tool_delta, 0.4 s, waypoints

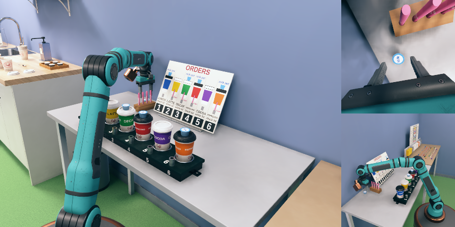R -143 520 1590, 0 100 0, -76 0 -65, 65. Base. Camera 572, 1 37 93, 100 -2 0

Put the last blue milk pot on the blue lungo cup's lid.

R499500533 B500500500
